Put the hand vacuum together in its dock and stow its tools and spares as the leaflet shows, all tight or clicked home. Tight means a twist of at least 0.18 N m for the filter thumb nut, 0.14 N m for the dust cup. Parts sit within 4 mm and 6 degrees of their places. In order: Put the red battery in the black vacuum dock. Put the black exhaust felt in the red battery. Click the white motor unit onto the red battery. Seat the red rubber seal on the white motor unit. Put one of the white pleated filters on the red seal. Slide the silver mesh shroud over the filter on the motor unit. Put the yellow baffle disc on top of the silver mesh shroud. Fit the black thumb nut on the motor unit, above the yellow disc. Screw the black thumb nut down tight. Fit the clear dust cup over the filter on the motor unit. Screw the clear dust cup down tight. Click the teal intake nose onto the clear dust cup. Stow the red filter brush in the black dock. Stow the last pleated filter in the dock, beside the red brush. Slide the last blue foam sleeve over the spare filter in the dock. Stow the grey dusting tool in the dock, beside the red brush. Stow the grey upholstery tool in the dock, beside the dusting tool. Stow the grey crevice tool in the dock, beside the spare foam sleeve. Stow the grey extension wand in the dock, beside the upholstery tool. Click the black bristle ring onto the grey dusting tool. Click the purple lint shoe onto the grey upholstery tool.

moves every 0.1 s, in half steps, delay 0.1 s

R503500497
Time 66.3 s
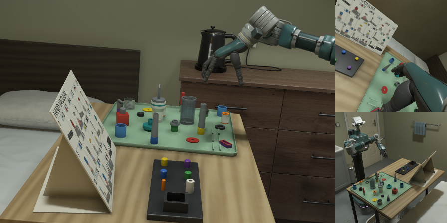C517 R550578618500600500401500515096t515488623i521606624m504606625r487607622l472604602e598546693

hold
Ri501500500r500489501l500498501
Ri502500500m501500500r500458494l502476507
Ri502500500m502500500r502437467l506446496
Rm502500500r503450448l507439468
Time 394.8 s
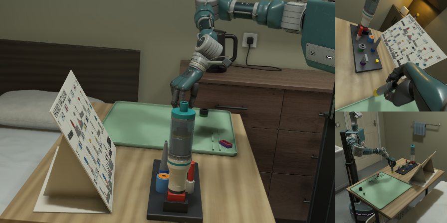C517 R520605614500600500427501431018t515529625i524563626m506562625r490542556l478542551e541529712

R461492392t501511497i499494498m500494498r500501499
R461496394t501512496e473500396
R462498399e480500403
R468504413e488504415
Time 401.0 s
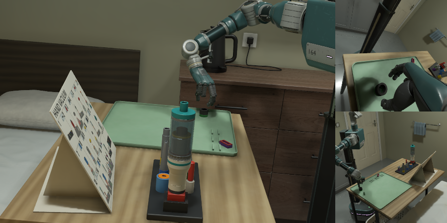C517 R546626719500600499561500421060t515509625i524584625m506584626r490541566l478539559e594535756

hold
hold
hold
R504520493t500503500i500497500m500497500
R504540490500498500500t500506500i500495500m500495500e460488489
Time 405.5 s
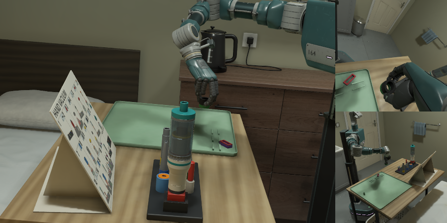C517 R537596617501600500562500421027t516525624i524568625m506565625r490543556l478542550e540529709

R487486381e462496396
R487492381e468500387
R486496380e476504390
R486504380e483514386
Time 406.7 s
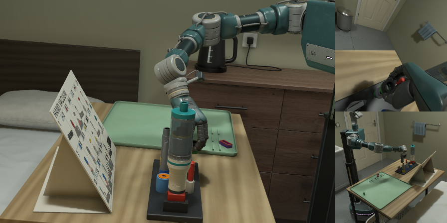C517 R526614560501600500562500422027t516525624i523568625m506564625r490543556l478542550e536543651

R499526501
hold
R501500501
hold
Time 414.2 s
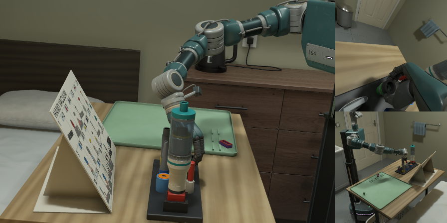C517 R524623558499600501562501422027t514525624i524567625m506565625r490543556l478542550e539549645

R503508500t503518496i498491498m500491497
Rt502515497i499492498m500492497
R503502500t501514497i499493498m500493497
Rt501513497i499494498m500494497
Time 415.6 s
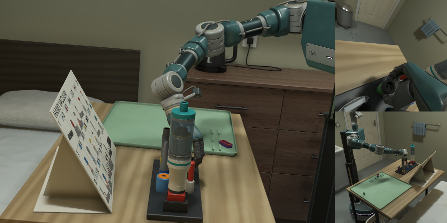C517 R524625559499600501562501422034t515521625i524571625m506568625r490543556l478542550e539550645

Rt500495500m500509500r500499504l500499503
Ri499504500r500498507l501498506
Rl501499503
Rr500500503
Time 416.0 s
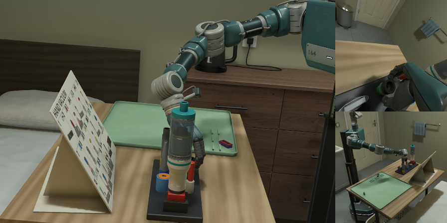C517 R524625559499600501562501422047t515516625i524577625m506577625r490541562l478540555e539550645

R503484500500502500500t500501500r500500502l500500502
R504460501500506500500r500500502
R507440510500516500500e479454538
R514436525500528500500r500500502l500500502e471440561
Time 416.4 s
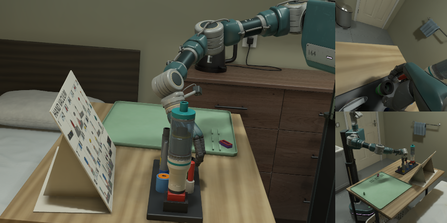C517 R524621558499600501561501421046t515516625i524577625m506578625r490541564l478539557e538548646

R523444545500536500500
R532460559500540500500
R538476567499540499500
R540490570499540499500l501500500
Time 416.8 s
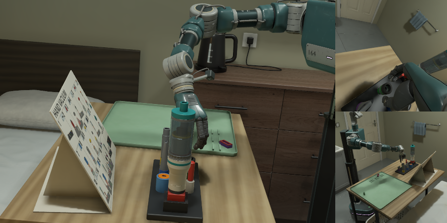C517 R528610568499600502538502408046t515517625i524577625m506578625r490541566l478539559e532532666

R540498570500538500500e499430564
R539504572500538500500e503432551
R539506569500538500500e506448548
R539510566500536497500e505486558
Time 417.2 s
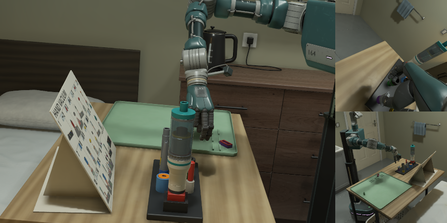C517 R536610583499600501513501401046t515517625i524577625m506578625r490541566l479539559e533519678

R539514563500536497500e505528575
R536518566501538499500e508560592
R536520569500540500500
R536518569500540500500
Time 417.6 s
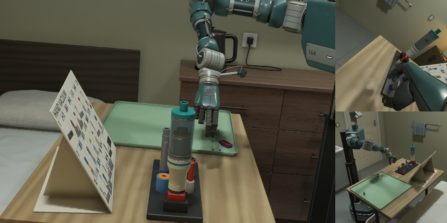C517 R543613596501600501487501401046t515517625i524577625m506578625r490541566l479539559e535528695

R536520569500540500500
R536522569501540501500
R536524569501540501500
R536526566501538501500
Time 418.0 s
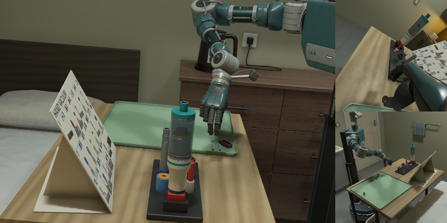C517 R548617609501600500464501407046t515517625i524577625m506578625r490541566l479539559e538537706

R536528566500538500500e530534549
R536530566500538500500e529528545
R536530569500540500500
R536532566501540501500
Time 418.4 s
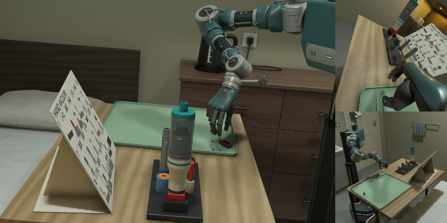C517 R556623624501600500438500422046t515517625i524577625m506578625r490541566l479539559e546546718

R535534562501538501500
R527534549501532501500
R520528537500524500500
R513516518
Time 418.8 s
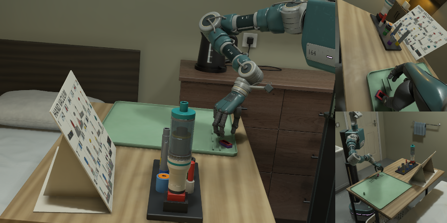C517 R561629635500600500420500440046t515517625i524577625m506578625r490541566l479539559e550552722

R506506506500504500500
hold
hold
R499506504t500501500i500499500m500499500
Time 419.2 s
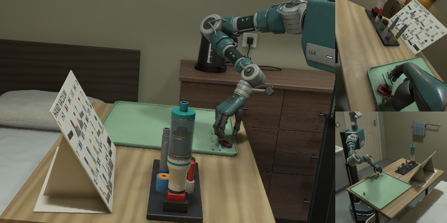C517 R562631637500600499418500443046t515517625i524577625m506578625r490541566l479539559e551553723

R496514510t500505500i500495500m500495500
R496526510
R501532504t500501500i500499500m500498500
R504530499t501508499i500497500m500497499r500500499e496510490
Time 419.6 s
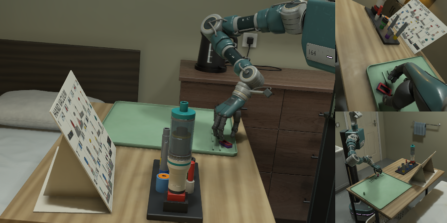C517 R561634638500600500418500442038t515521625i524573625m506573625r490541566l479539559e552554723

R504522499t500502500i500498500m500498500
R501514499t500506499i500497500m500497500
R503510500t500498500i501500500m500500501
R504510501t500498500i500501500
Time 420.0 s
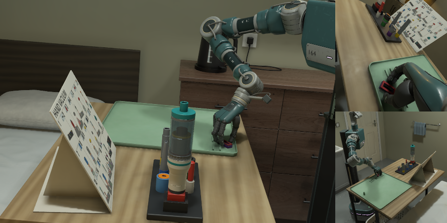C517 R561638638500600499418499442030t515525624i524570625m506570624r490541566l479539559e551555722

R504510501
Rm500502502
hold
Ri500503500
R506510503t500505500i500497500m500498501
R507510504
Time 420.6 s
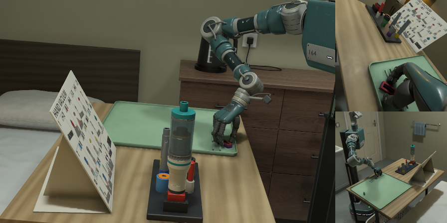C517 R561638638499600499418498442031t515523624i524570625m506570624r490541566l479539559e551555722

R509508506m500497501
Rt500504500i500496500
Rt500504500
Rt500504500i500496500m500497501
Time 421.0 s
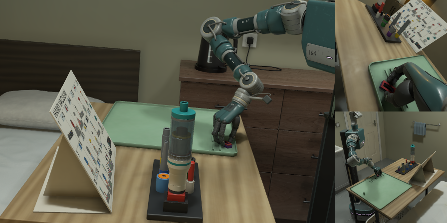C517 R561638638499600499418498442022t515529624i524565625m506568624r490541566l479539559e551555722

Rt500504500i500496500
Rt500499500i500501500
Rm500498501
Rm500498501
hold
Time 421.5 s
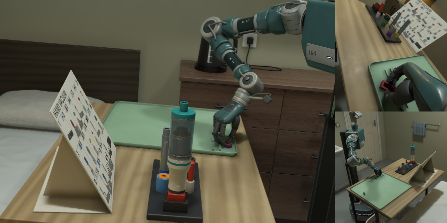C517 R561638638499600499418499442021t515529624i524565625m506566624r490541566l479539559e551555722

Rm500498501
Rm500498501
hold
Rt500506499i500498500m500501501
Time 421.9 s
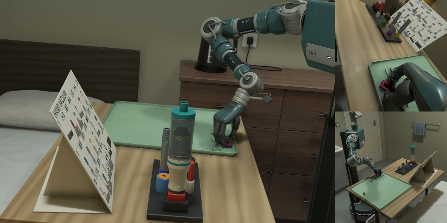C517 R561638638499600499418499442021t515529624i524565625m506563624r490541566l479539559e551555722

Rt501517495i499493498m500496499r500500498l500500498
Rt502526490i498488496m500491496r500500497
R504506501t503526490i498487496m499489496r500500497l501500497
Rr500500497
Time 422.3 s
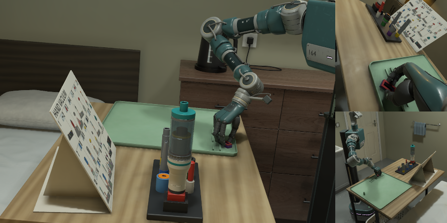C517 R561638638499600499418499442016t515533623i523564625m506563623r490541563l479540557e551555722

Rr500500497l501500498
Rr500500497l500500498
Rt502525490r500500497l500500498
hold
